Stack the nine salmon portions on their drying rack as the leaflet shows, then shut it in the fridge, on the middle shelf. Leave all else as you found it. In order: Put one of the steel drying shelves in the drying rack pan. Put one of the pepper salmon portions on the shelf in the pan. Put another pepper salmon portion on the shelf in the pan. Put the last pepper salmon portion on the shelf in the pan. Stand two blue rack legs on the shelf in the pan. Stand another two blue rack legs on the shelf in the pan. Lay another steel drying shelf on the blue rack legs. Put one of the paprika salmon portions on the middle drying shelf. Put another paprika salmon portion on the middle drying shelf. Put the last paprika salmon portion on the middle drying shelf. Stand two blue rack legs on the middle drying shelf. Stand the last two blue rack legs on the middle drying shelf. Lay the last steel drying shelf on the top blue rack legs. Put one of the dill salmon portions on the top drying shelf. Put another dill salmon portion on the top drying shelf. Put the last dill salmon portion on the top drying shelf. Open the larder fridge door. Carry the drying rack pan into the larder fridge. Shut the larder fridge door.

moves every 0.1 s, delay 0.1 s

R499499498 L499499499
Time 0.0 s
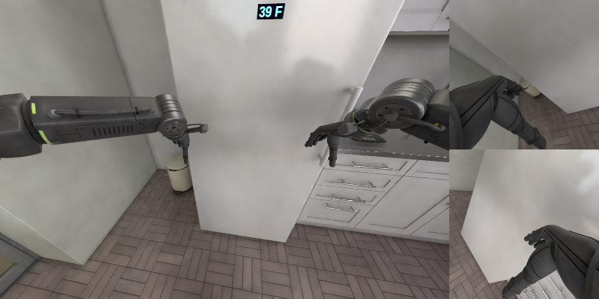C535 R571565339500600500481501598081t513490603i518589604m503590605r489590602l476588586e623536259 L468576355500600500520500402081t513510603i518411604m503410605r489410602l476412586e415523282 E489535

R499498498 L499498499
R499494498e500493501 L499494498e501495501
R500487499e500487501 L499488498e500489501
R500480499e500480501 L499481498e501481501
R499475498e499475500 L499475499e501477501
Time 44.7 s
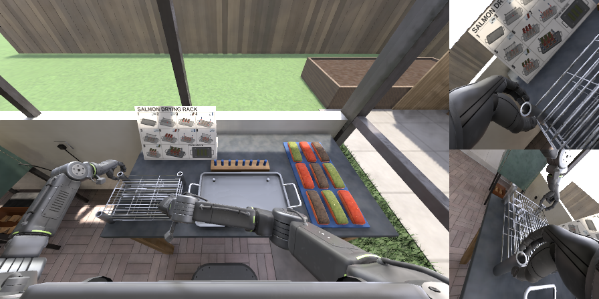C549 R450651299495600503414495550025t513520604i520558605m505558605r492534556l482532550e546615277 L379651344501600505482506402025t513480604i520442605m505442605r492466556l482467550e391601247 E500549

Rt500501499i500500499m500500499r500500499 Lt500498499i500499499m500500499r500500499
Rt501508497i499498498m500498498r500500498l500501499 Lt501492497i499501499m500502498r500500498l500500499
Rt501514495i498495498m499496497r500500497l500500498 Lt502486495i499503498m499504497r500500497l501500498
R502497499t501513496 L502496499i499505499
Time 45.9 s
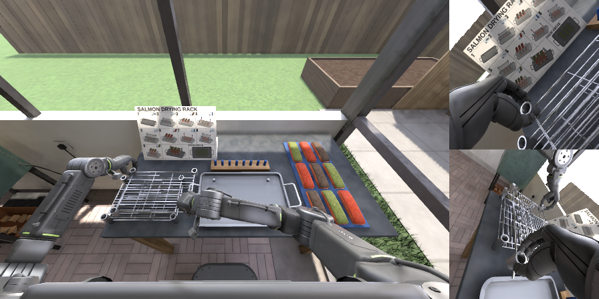C549 R470644299495600503414494550017t513524604i520554605m506554605r492534550l482533545e566615277 L400644344500600505482505402018t512475604i520445605m506445605r492467550l482467545e393603245 E500549

R565500501r500501498l500501499 L566499501r500499499l500499499
R566500501 L566499501
R566500501 L566498501e532522514
R566499502 L566498501
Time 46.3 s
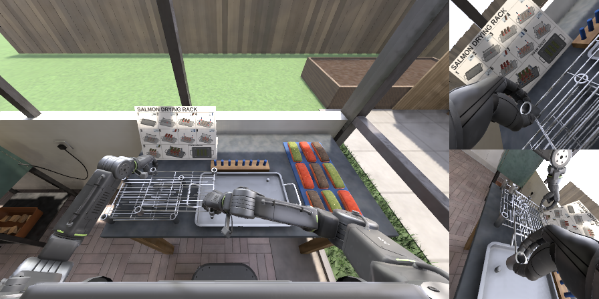C549 R493644300495600503414494550017t513524604i520554605m506553605r492534548l482534544e588609272 L423644345501600505482505402018t512475604i520445605m506445605r492466548l482465543e400610248 E500549

R566499502r499501499l500501499 L566498502t502487497r500499499
R566499502 L566499501
R566499502 L565499501
R566500502 L565499501
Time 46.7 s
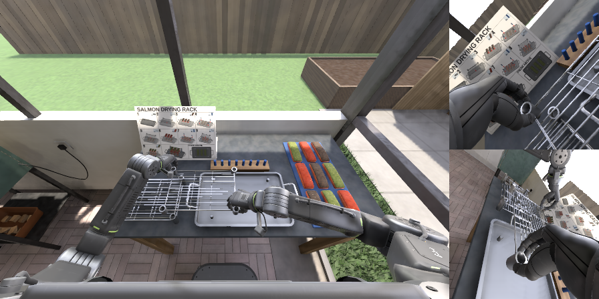C549 R515644301495600503414494550017t513524604i520554605m506553605r491535547l482535543e608597264 L445644346501600505482505402018t512476604i520445605m506445605r492465548l482465543e412617253 E500549

R565499502 L565498501
R564500502 L564499501t502487496r499499499
R559504502 L558503501
R551510502500500500500 L550509501
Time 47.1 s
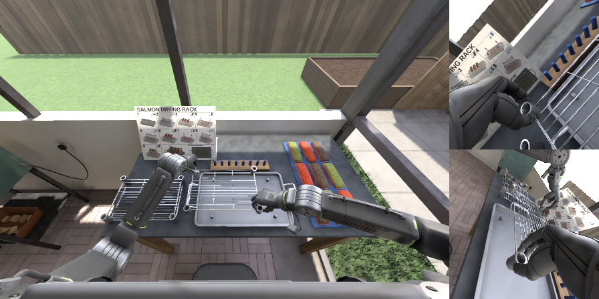C549 R538644301495600503413494550017t513524604i520554605m506553605r491535547l482535543e622580254 L468644347501600505482505402018t513476604i520445605m506445605r492465547l482465543e426622259 E500549

R538519501 L538519500e518501509
R527526501 L527527499e508500506
R519532500 L518533499e506500502
R515532499 L514533498e505500501
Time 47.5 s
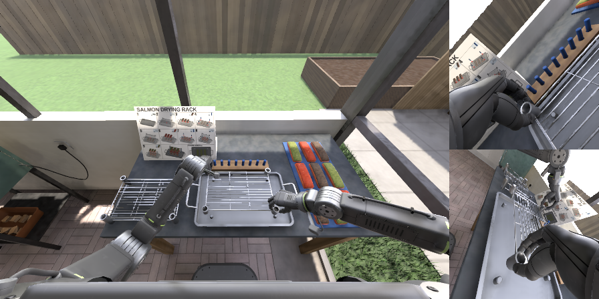C549 R553650302495600503413494550017t513524604i520554605m506553605r491535547l482535543e625572249 L483649347500600505482505402018t513476604i520445605m506445605r491464547l482465543e434622263 E500549

R509523499 L509523498e502500501
hold
hold
R499499499
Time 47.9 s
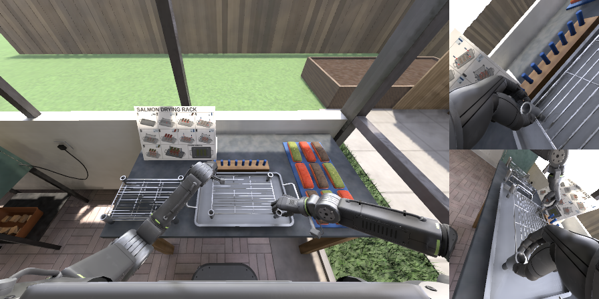C549 R557659302495600503413494550017t513524604i520554605m506553605r491535547l482535543e625575249 L487658347501600505482505402018t513476604i520445605m506445605r491464547l482465543e436622262 E500549

hold
L499500499
L499500499
R498501500 L498502499
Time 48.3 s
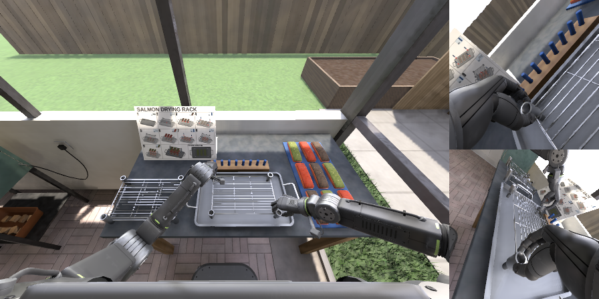C549 R557659302495600503414494550017t513524604i520554605m506553605r491535547l482535543e625575249 L487658347501600505482505402018t513476604i520445605m506445605r491464547l482465543e436623263 E500549

R497503500 L497503499
R497505500 L496505499
R498505499 L497505499
R498505499 L499506498
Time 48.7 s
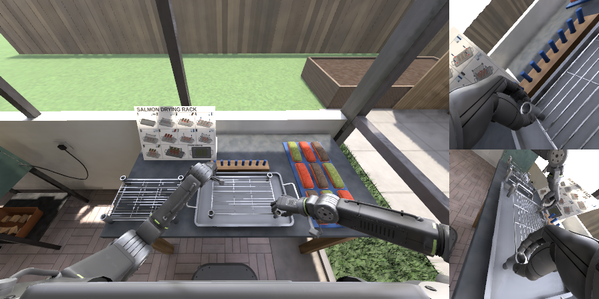C549 R557660302495600503414494550017t513524604i520554605m506553605r491535547l482535543e625576250 L487660347501600505482505402018t513476604i520445605m506445605r491464547l482465543e435623262 E500549

R499505499 L499506498
R499506499 L499506499
R499506499 L499506499
R499506499 L500506499
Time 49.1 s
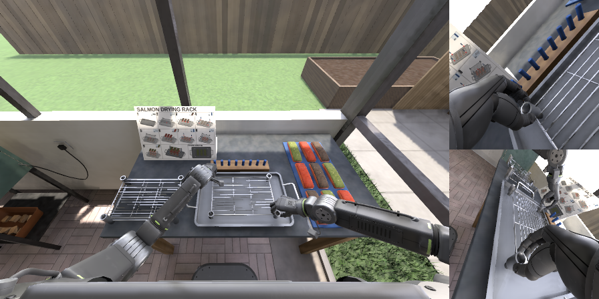C549 R557662302495600503414494550017t513524604i520554605m506553605r491535547l482535543e624577250 L487662347501600505482505402018t513476604i520445605m506445605r491464547l482465543e436623262 E500549

R499506499 L499506499
R499506499 L499506499
L499504499
hold
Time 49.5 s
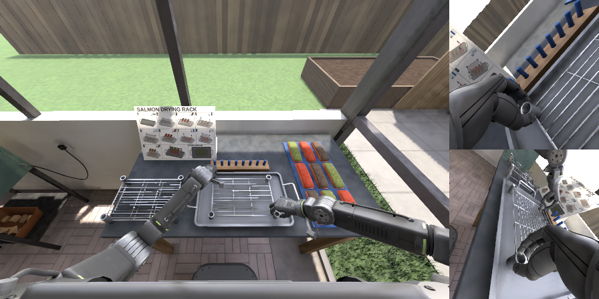C549 R557665302495600503414494550017t513524604i520554605m506553605r491535547l482535543e623579251 L487665347501600505482505402018t513476604i520445605m506445605r491464547l482465543e436623261 E500549

hold
R499499499 L499499499
hold
hold
hold
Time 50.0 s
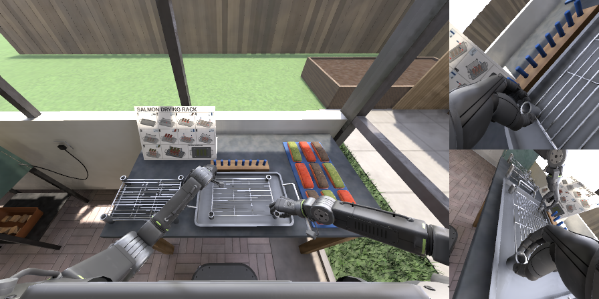C549 R557665303495600503414494550017t513524604i520554605m506553605r491535547l482535543e623579251 L487665347501600505482505402017t513476604i520445605m506445605r491464547l482465543e436623262 E500549

R499499499 L499499499
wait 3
Ri499494499r500501500 Lm499507498
Rt500507498i500497499m500498499 Lt501494498i500503499m500503499
Rt500499500i500500499m500501500r500499500 Lt500501500i500499500m501500500
Ri500501500r500499500 Lm500499500
Rt500498500i500502500m500501500 Lt500501500i500498500m500498500
Rt500498500i500502500m500502500 Lt500502500i500498500m500498500
Rt500497500i500503500m500504500 Lt500503500i500497500m500497500
Lt500503500i500497500m500497500
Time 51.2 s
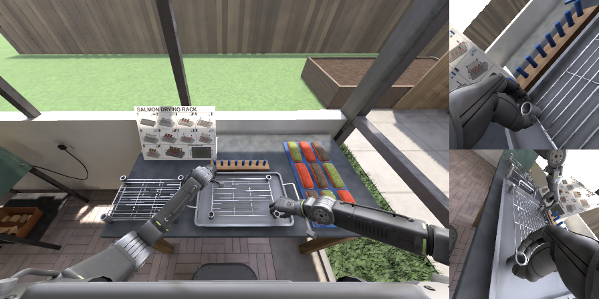C549 R557665303495600503414494550023t513521604i520557605m506556605r492535547l482535543e623579251 L487665347501600505482505402023t513478604i520443605m506443605r491464547l482465543e436623261 E500549

Ri500502500m500504500r500500503l500499503 Lt500503500r500502502l500501503
Rt500499500i500502500r500499503 Lr500502505
Ri500501500m500501500r500499506l500499505 Lt500499500i500501500m500501500r501502508l501501505
R501491500t500494500i500506500m500506500 L497490499t500499500r500500504l501501503
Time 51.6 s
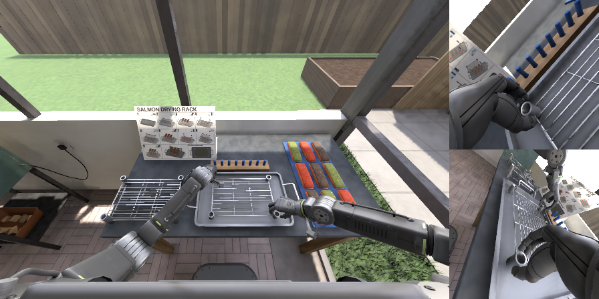C549 R557665303495600503414494550028t513519604i520560605m506560605r492534550l482534545e623579251 L487665347501600505482505402029t513481604i520440605m506440605r491466550l481466546e436623261 E500549

R505479501t500489500i500511500m500511500r500499503 L494476499501500500500r500501502
R517474505502499499500t500484500i500516500m500516500r500500502l500500501 L483467499502500500500r500500502l500500501
R532478510504498498500t500487500i500513500m500512500l500500501 L469468499504499500500l500500502
R545485515505497498500i500507500 L456473499506499500500
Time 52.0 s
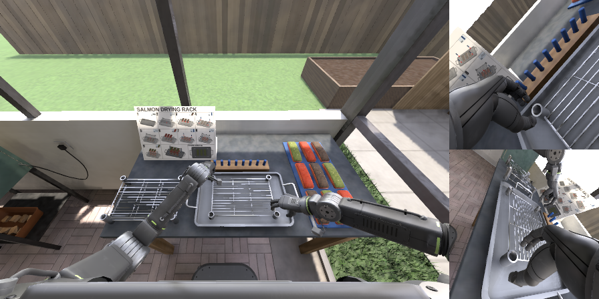C549 R561658304496600504413494549055t513506605i520573605m506573605r492533554l482533548e625574249 L483657347501600507482507402026t513480604i520441605m506441605r492467555l482467549e434623261 E500549

R554491519506497497500r500500501l501500501 L449477500508499500500
R558494520506497497500 L445479500508499500500
R559496520507497497500 L444479500508499500500
R560495521507497497500 L444479500508499500500
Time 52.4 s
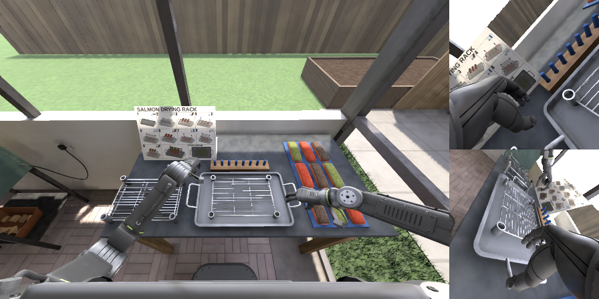C549 R580655311499599510411494546064t513501604i520578605m506577605r492533555l482533549e628568246 L466649348501599516484516403026t513480604i520441605m506441605r492467556l482467550e421621257 E500549

R559496521507497497500 L445479500508499500500
R559495521507497496500 L445480500508499500500
R559496520507497496500 L445480500508499500500
R559496520506497496500 L444479500508499500500
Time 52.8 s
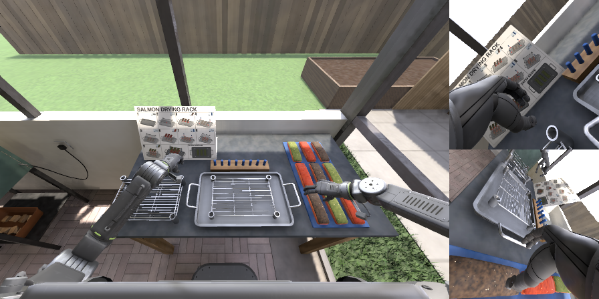C549 R602654319502598518409494542064t513501604i520578605m506577605r492533555l482533549e628567245 L447641348501597525485525405026t513480604i520441605m506441605r492467556l482467550e407615251 E500549

R559496520506497496500 L445479500508499500500e463472483
R559496520506497496500 L444479500508499500500e464470483
R559496520507497496500 L445480500508499500500
R546497516 L456484500507499500500
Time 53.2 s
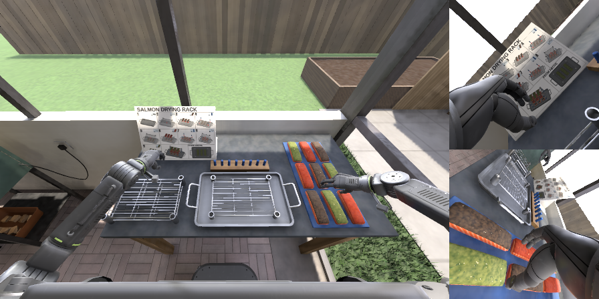C549 R623653326504596526408494538064t513501604i520578605m506577605r492533555l482533549e626571248 L427634349501594535486535407026t513480604i520441605m506441605r492467556l482467550e394606244 E500549

R526498508 L475490499
R509499502501500498500 L490496499
L498499499500500500500
hold
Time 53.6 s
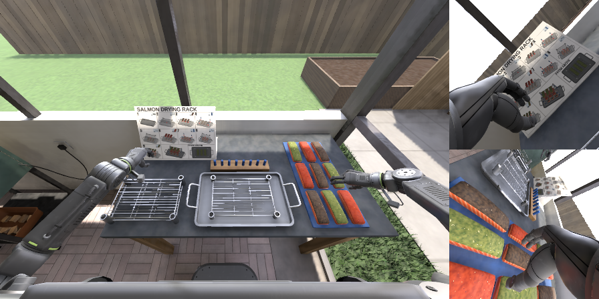C549 R633652330506595529407494536064t513501604i520578605m506577605r492533555l482533549e624576253 L419631349501592539486539409026t513480604i520441605m506441605r492467556l482467550e388600241 E500549

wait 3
L499500499
R499499498 L498500498
hold
hold
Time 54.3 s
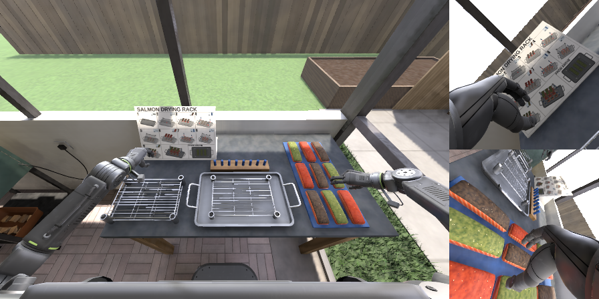C549 R633652330507595530407495536064t513501604i520578605m506577605r492533555l482533549e624576253 L418631349501592539486539409026t513480604i520441605m506441605r492467556l482467550e388600241 E500549

hold
hold
B500497503
B501489509
